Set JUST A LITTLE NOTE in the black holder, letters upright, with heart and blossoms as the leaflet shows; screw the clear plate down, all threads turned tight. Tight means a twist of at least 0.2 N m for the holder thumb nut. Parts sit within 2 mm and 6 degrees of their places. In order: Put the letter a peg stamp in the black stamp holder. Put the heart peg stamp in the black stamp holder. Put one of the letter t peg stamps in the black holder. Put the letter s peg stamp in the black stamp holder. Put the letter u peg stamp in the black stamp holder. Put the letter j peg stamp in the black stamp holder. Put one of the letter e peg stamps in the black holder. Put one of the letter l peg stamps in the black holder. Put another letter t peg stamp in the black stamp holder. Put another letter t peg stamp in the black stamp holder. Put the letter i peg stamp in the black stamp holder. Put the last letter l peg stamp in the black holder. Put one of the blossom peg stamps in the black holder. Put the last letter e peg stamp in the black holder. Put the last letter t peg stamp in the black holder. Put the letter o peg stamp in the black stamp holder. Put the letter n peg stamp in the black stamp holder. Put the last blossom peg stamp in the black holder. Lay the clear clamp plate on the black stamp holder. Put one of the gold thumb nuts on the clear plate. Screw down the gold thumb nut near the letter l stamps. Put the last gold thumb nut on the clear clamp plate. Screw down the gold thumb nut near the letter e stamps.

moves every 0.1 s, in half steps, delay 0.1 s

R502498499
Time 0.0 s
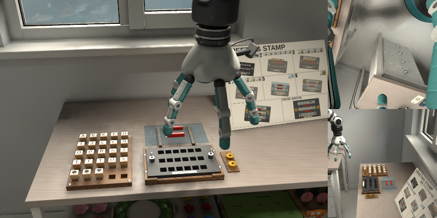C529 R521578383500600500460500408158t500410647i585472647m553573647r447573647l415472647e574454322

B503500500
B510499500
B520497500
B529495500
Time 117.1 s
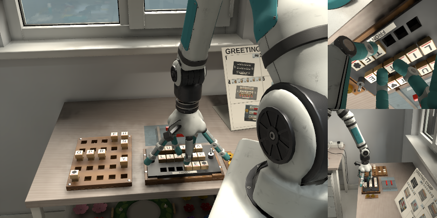C529 R513635429500600500490500600031t500476647i608465634m514519646r486519647l391464633e529483384

R399488516l497499497
R391500518l497499498
R391502518
R393502517
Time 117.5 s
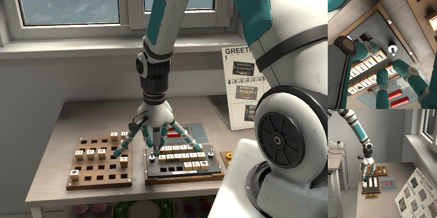C529 R494632433500600500490500600032t500476647i608465634m514519646r486519647l388463630e519485382

R393502517
R393500517l499500499
R393500517
R393500517
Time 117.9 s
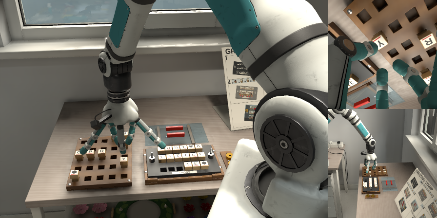C529 R467633437501600500490501600032t500476647i608465634m514519646r486519647l389464630e508492384

R394502519
R396504518
R404512517
R428528512
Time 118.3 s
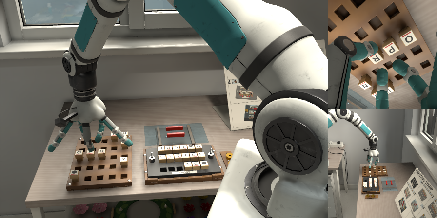C529 R443634442501600499490501600032t500476647i608465634m514519646r486519647l389464631e497503385

R457542507
R482540504
R496530500
R502514499
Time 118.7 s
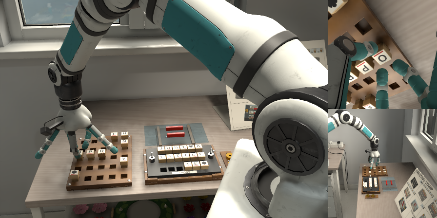C529 R435642443500600499490501600032t500476647i608465634m514519646r486519647l389464631e490514387

hold
R504498498
hold
Rt500503500i505498495m500499501r502498500
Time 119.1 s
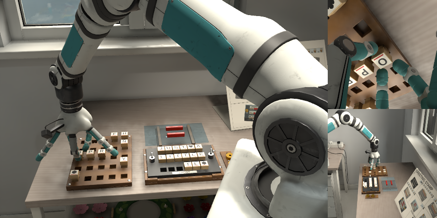C529 R435644443500600500490500600032t500476647i608465634m514519646r486519647l389464631e490515388

R502500499t500506500m498496501r503496500
R502502499t500506500i504498496m497496500r503496500
Rt500505499m496495499r504495499
Rt500503498m498498498r502498498l499500499
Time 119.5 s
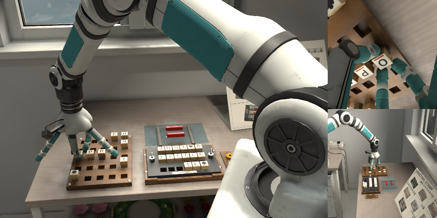C529 R435644443500600500490500600024t500481647i610464632m512517647r488516647l389464631e490515388

Ri501500499l501500500
R502496499i500501500m500499499r500499499l501500501
R502480499i499500500
R504458498
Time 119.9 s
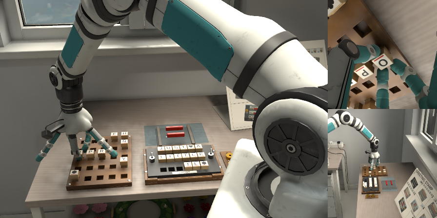C529 R435644443500600500490500600023t500481647i609465633m511516646r489517646l392465633e490515388

R510430498r500497499l500500499
R524416495
R557438489i504499497m500498500l501501501
R592472483l502501502
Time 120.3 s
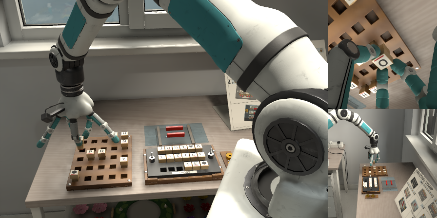C529 R439629442499600500490500600023t500481647i605465636m511517647r488516647l392465633e494505385

R608492480
R610496479
R610498479
R610498479
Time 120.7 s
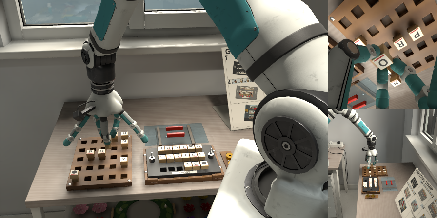C529 R462627438499600500490500600023t500481647i609465633m512516647r488516647l394466635e505493382

R609498477
R609498477
R611498478
R610500479
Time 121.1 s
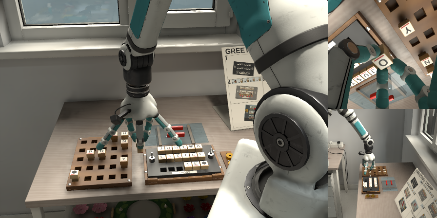C529 R485627434499600500490500600023t500481647i609464633m512516647r488516647l394466635e516485380

R607502478
R599506480
R573526486
R542544491
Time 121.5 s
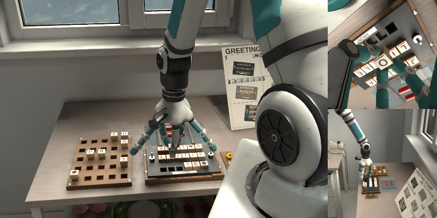C529 R508629429499600500490500600023t500481647i609464633m512516647r488516647l394466635e527480379

R518544496
R504532498
R499516498
hold
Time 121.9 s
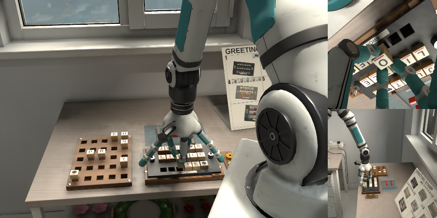C529 R511638429500600499490501600023t500481647i609464633m512516647r488516647l394466635e527484385

hold
R500500500500502500500
R499504498500504500500
R501506497
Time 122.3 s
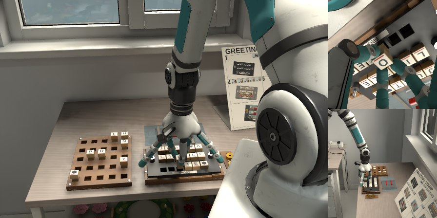C529 R511638429500600500491500600023t500481647i609464633m512516647r488516647l394466635e527485385

R501508497
R502516499500498500500
R502522499500496500500
R502520499
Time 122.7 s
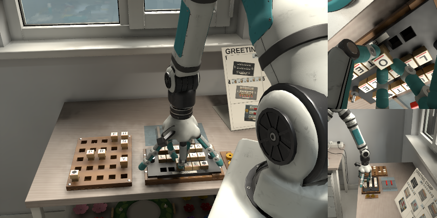C529 R511641429500600499491501600023t500481647i609464633m512516647r488516647l394466635e526486387

R502516499
R501510497
R501504497
hold
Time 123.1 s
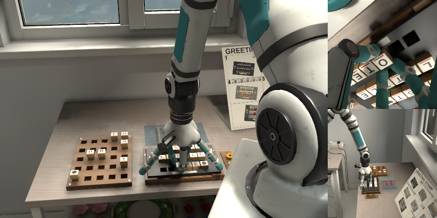C529 R511644429500600500490500600023t500481647i609464633m511516647r488516646l394466635e525489389

hold
Rt500501500r500499500
R502500495t500499500m499500500r499500500
Rm500501500
R501498497500500500500m501501500r499501500
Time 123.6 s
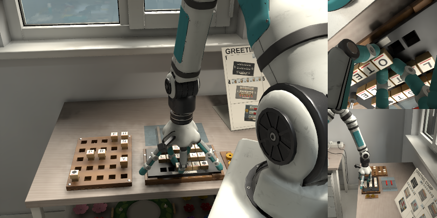C529 R511644428500600500490500600023t500480647i609464633m511516647r488516646l394466635e525489389

R501496497t500499500r499501500
R501492497t500498500m502501500r499501500
R501478497t500497500m503502500r498502500
R498462501
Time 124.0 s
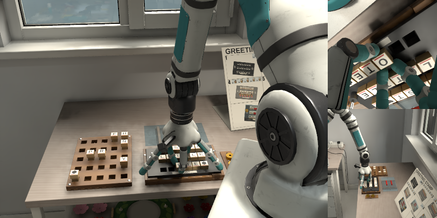C529 R511644428500600500490500600027t500479647i609464633m512518647r487518647l394466635e525488389

R484448512l499500499
R461446525t500499500i502499498m500501500l496499497
R439464540i503499497l495498496
R424486554i503499497l496498496
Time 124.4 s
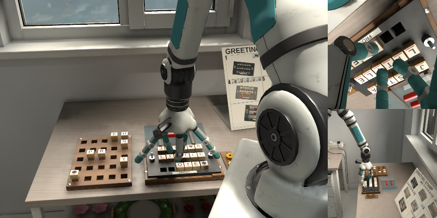C529 R508635430500600500490500600031t500477647i609464633m514519647r486519647l393466635e526483383

R417500559i503499497r501500500l498499498
R415502558i504499496l498499498
R416502555l496499496
R416502557l497499497
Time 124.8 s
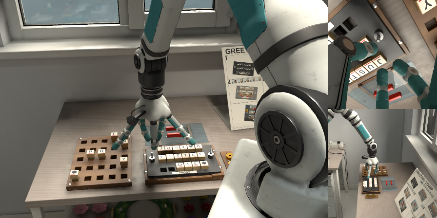C529 R491633442500600500490501600031t500476647i609464632m514519647r486519647l390464632e517490387

R420508555i503499497
R428516549
R449530533
R473542517i504499496
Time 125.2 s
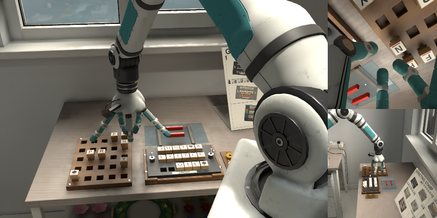C529 R472635455501600499490501600031t500476647i610464632m514519647r486519646l389464631e509501393

R490538507
R498526501i503499497
R501512497
hold
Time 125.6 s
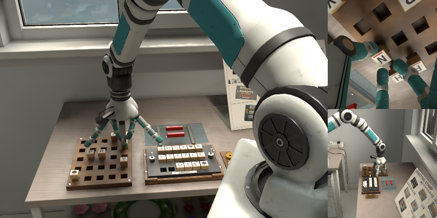C529 R467643458500600499490501600031t500476647i610464631m514519647r487519646l389464631e506509396

R502498499i503499497
hold
Rt500502500i502499498m499498500r501499500
R502500499t500505500m497495500r502496500
Rt500505500
